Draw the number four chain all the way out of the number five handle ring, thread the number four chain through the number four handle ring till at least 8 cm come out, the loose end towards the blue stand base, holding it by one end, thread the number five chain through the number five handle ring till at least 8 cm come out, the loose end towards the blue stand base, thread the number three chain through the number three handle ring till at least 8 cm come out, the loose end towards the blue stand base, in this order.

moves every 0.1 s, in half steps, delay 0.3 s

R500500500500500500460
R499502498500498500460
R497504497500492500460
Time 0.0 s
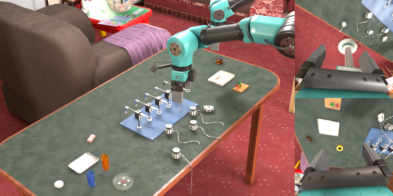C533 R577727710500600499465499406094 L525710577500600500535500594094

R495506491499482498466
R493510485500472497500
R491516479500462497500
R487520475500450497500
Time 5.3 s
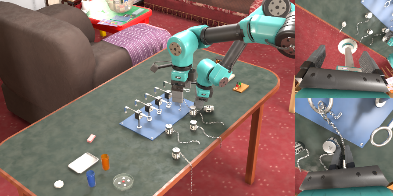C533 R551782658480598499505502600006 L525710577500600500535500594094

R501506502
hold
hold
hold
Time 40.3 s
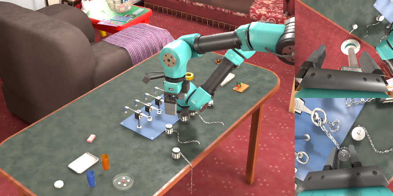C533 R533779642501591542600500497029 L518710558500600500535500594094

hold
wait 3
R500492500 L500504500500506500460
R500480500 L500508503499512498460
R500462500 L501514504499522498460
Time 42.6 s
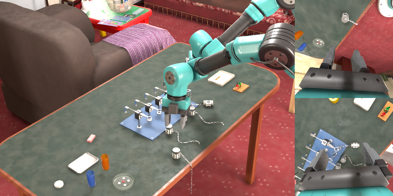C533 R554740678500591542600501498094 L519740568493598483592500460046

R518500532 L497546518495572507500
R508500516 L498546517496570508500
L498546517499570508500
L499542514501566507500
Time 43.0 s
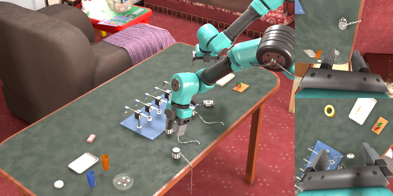C533 R562740692500591542600501498094 L518751572480597486556500417046

R500500500 L499538511501560507500
L499532508501550507500
L499524506501538504500
L500516503503524503500
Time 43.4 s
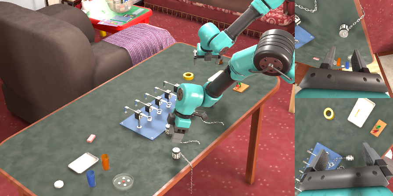C533 R563740694500591542600501498094 L518760576470595498507500400046

L498510501501514502500
L499504498501506502500
hold
L500500500500500500500
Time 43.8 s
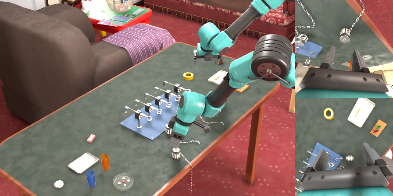C533 R563740694500591542600501498094 L518766578467594508476500403046

hold
hold
L500506500
L498514501
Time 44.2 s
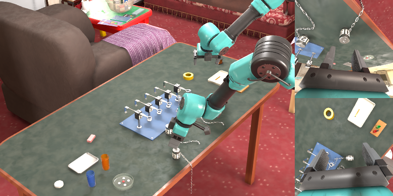C533 R563740694500591542600501498094 L518767578467594509473500404046

L500530503
L500542503
L500546503
L498544501
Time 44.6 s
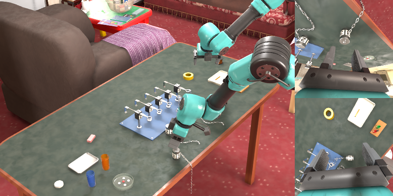C533 R563740694500591542600501498094 L518768578467594509473500404046

L500534500
L500518500
L500510500
hold
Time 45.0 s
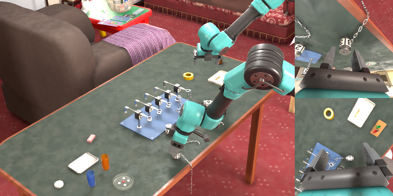C533 R563740694500591542600501498094 L518778578467594509473500404046

hold
L500498500500500500460
L500498500500500500460
L500500500500500500460
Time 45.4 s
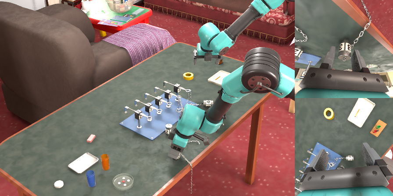C533 R563740694500591542600501498094 L518781579467594509473500404046

L500500500500500500463
hold
hold
hold
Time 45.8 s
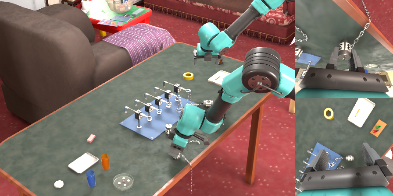C533 R563740694500591542600501498094 L518780579467594509473500404030

hold
L500494500
L500482500
L500464500
L502448499
L500428500
L500416500
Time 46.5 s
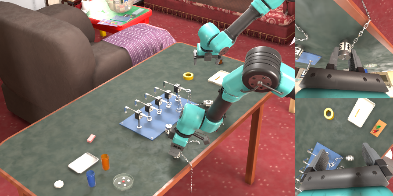C533 R563740694500591542600501498094 L518779579467594509473500404029

L501408502
L501406502
L501410502
L500416500
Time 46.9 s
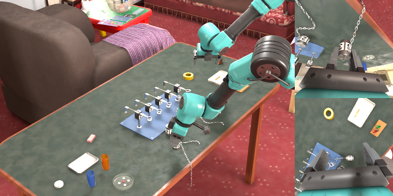C533 R563740694500591542600501498094 L518764578467594510473500404029

L500428500
L500436503
L499444506
L496448511
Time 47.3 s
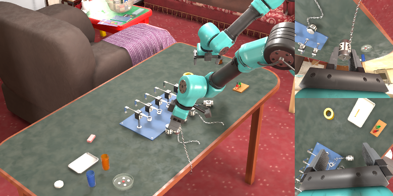C533 R563740694500591542600501498094 L518745578467594509473500404029

L492450522500502500500
L491448533500504500500
L488448546500506500500
L483450558500506500500
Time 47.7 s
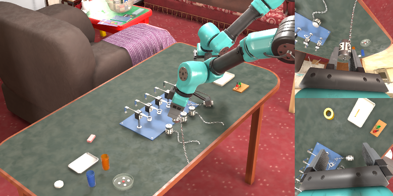C533 R563740694500591542600501498094 L518732580467594509473500404029

L480452570500506500500
L478452580500508500500
L476452587500510500500
L473456594500510500500
